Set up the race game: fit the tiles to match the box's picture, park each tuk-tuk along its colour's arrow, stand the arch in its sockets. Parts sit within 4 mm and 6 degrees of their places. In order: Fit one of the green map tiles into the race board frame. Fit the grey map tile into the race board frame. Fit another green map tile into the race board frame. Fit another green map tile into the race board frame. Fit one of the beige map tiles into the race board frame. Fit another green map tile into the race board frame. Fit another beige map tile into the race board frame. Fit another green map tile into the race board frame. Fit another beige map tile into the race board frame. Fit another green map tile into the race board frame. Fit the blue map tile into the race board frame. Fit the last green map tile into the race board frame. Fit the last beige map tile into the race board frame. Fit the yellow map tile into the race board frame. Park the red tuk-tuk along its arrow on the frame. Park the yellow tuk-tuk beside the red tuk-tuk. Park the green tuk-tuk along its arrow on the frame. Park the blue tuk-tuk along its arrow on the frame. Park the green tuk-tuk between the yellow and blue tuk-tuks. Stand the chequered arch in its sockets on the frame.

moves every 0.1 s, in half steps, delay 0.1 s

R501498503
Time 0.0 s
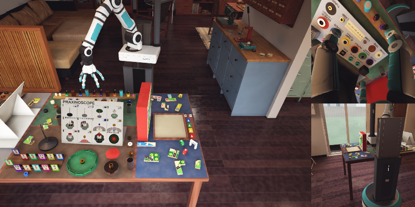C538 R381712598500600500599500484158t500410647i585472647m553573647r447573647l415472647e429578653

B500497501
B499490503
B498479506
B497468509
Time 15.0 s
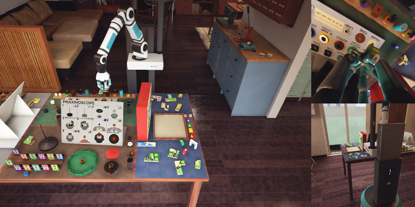C538 R406726595500600500590500457006t500489646i511496646m506509646r494509646l489496646e448602665

R514500509500502500500
R532502517500506500500
R561506530500512500500
R588510540500518500500
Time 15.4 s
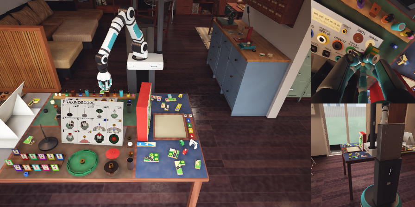C538 R409726596500600500589500455006t500489646i511496646m506509646r494509646l489496646e450601666

R607512545498524499500
R614514544498530499500
R615516540500532500500
R616516534500532500500
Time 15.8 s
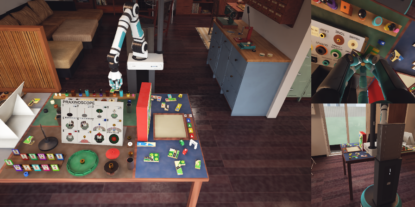C538 R430729604500600499580499441006t500489646i511496646m506509646r494509646l489496646e459597674

R618518528499532497500
R618518522499530497500
R619518513499530497500
R620518505499532497500
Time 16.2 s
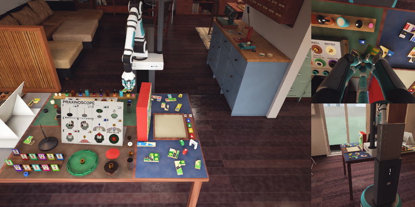C538 R455733610499600498565499424006t500489646i511496646m506509646r494509646l489496646e467595678

R620520495499532497500
R619520486501532498500
R617520474499532497500
R615520463499532497500
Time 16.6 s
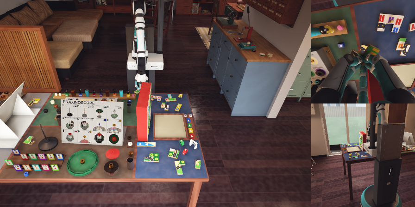C538 R480737609499600498545499411006t500489646i511496646m506509646r494509646l489496646e473596674

R612520453499532497500
R607520445499532497500
R600520434499532497500
R595520425499532497500
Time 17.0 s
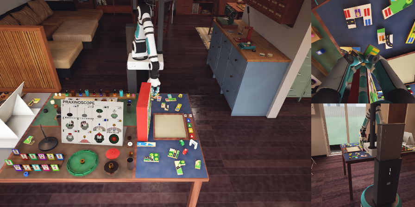C538 R504742600498600498523498403006t500489646i511496646m506509646r494509646l489496646e483601663

R589518418496530499500m489487489r510485488l517504489
R584518414496530499500
R578516408497532497500
R571516403497532497500
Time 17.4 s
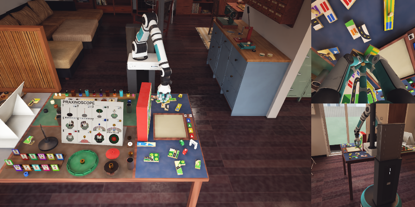C538 R524746582498600497500497400006t500489646i511496646m506509646r493509646l490496646e494611650

R564516400496532499500
R558516398498530499500
R555516397499530497500
R550518397497528497500
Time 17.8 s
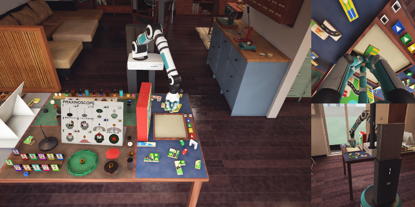C538 R538750561497600497477496403006t500489646i511496646m506509646r493509646l490496646e502627637

R540526406496524499500m490487490r510486489l517505489
R533532420496516499500
R521538446498510499500
R509538471498506499500
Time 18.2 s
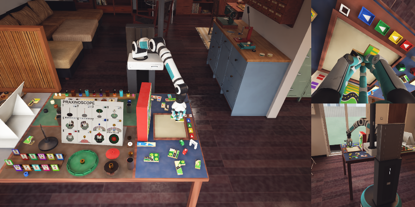C538 R547756541498600496460496408006t500489646i511496646m506509646r493509646l489496646e507649626

R501528492
R498514499
R497504501
hold
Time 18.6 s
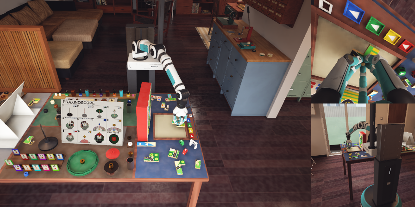C538 R549762537498600496458495410006t500489646i511496646m506509646r493509646l489496646e508658623

hold
hold
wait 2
R497496503
R495496502
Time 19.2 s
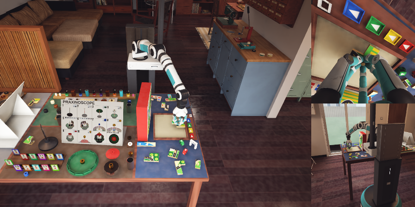C538 R549763537498600496458495410006t500489646i511496646m506509646r493509646l489496646e508659623

hold
Ri482505488m491487490l517506489
hold
hold
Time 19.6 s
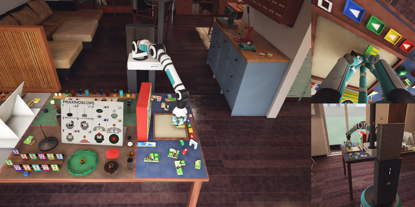C538 R548763537498600496458495410006t500489646i511496646m506509646r494509646l489496646e508658623

R498498506499498497500
R499500508499496497500
R498508506
R499514504
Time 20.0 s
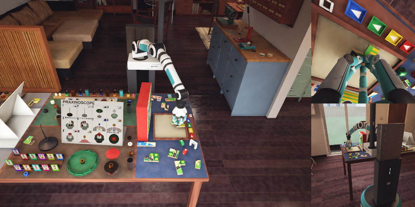C538 R548763537499600495459495409006t500489646i511496646m506509646r494509646l489496646e508657623

R499514502
R499506502
R499502502
R499500502
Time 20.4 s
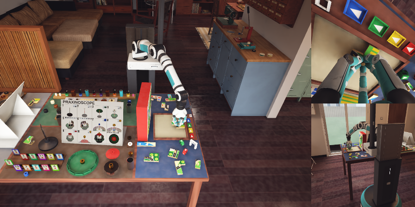C538 R548766537499600495459495409006t500489646i511496646m506509646r494509646l489496646e508659623

R499502502
hold
hold
hold
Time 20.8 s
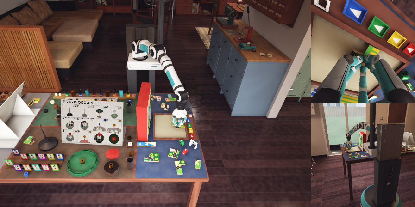C538 R549767537499600495459495409006t500489646i511496646m506509646r494509646l489496646e508659623

R497498503501502498500
R497496503
hold
R499498502t500509495i486504491m493490493r507489492l513504492
Rt500503499i495501498m497497498r503496498l505501498
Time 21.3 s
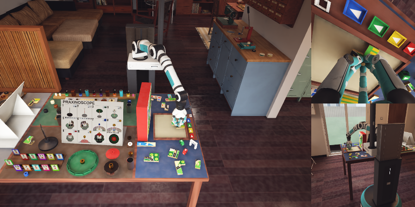C538 R548767537499600496458496409006t500489646i511496646m506509646r494509646l489496646e508659623

Rt500499500i501500500m500501500r500501500l499500500
hold
Rt500499499m500500499r500500499
Ri500500499m500500499r500500499l499500499
Rt500498499i502499499m501501499r499501499l498499499
Rt500498500l498499500
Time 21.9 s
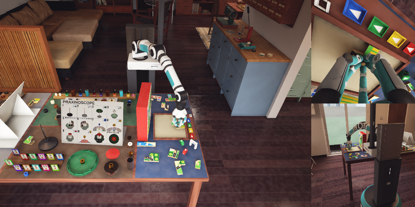C538 R549767537499600496458496409011t500486646i512496647m508511646r492511646l488496646e508659623

R497496501m501501500r499501500
R497480501
R496464505t500498500i503499500m502502500r498503500l497499500
R491450522500502500500t500496501i504499501m503504501r497504501l496499501
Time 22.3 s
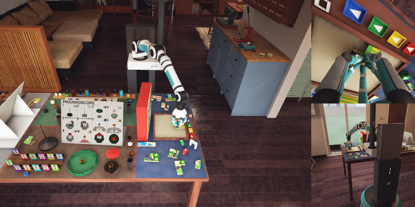C538 R549766537499600496458496409014t500485646i514495646m508512646r492512646l486495646e508659623

R484446543
R474450567500504500500
R465460585500506500500l499500500
R455470601500508500500
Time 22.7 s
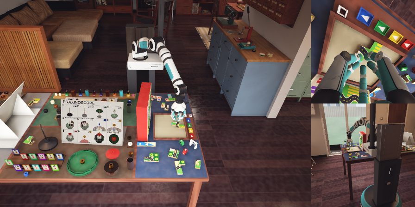C538 R546756545499600496457496410022t500481647i518494646m511515646r489515646l482494647e506643628

R448474608502510501500
R440478612503512499500
R434478610503512499500
R424478604502510501500
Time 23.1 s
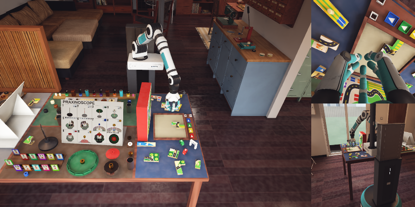C538 R536750567500600495451496413022t500481647i518494647m511515647r489515647l482494647e500622640

R418478597504510501500
R409476587504512500500
R400474575503512499500
R391472561502512501500
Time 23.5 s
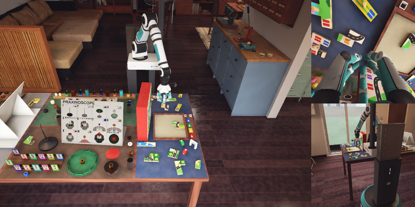C538 R519745588500600497444497417022t500481647i518494647m511515647r489515647l482494647e491608653

R385472548502510501500
R382474530502510501500
R377474513502512501500
R375474497502512501500
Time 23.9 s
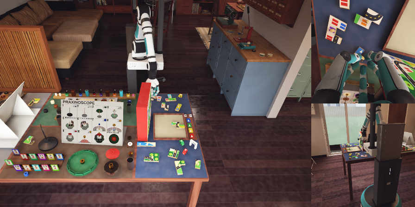C538 R496740598500600497437498422022t500481647i518494647m511515647r489515647l482494647e479600664

R375474484502512501500
R378476471502512501500
R379478458501510503500
R383478449501510503500
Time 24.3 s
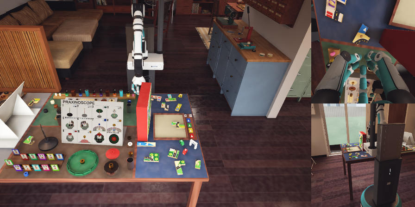C538 R470735596501600498430499428022t500481647i518494647m511515647r489515647l482494647e470598667

R385480443502512501500
R391482439502512501500
R399482440501510503500
R421486450501508503500
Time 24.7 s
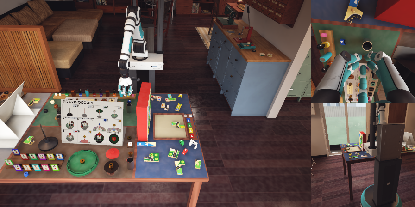C538 R446731585501600499425500434022t500481647i518494647m511515647r489515647l482494647e462601661

R445490464499508502500
R467492479499506502500
R483494489500504500500
R493498495500502500500
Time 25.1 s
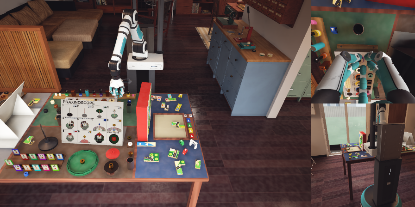C538 R433729577500600500421500438022t500481647i518494647m511515647r489515647l482494647e457605655

hold
R499498502
hold
hold
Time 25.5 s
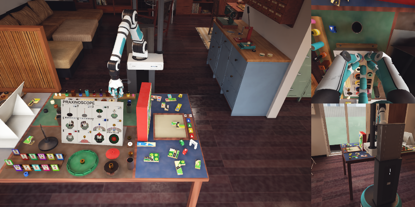C538 R432729576500600500421500439022t500481647i518494647m511515647r489515647l482494647e456606654

B500494500
B500484500
B500471500
B501460501
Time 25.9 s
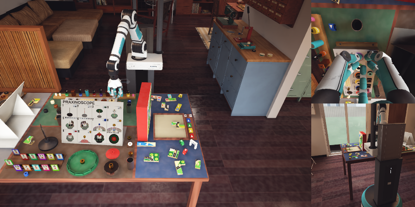C538 R429728576500600500421500439022t500481647i518494647m511515647r489515647l482494647e453606655

B501450501
B501443501
B500437500
B500434501
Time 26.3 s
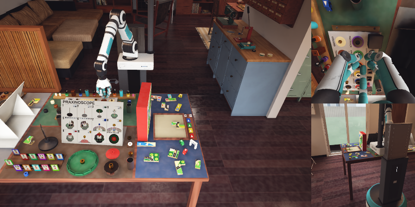C538 R406729575500600500421500439022t500481647i518494647m511515647r489515647l482494647e433606654

B501434501
B501436501
B501441500
B500447500
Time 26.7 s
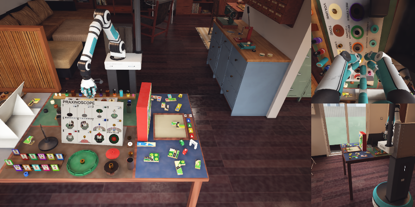C538 R379729575500600500421500439022t500481647i518494647m511515647r489515647l482494647e406606654

B500456500
B500467501
B501479501
B500490500
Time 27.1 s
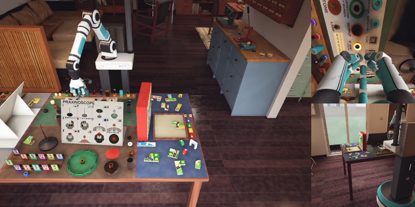C538 R361729575500600500421500439022t500481647i518494647m511515647r489515647l482494647e386606654

hold
hold
hold
hold
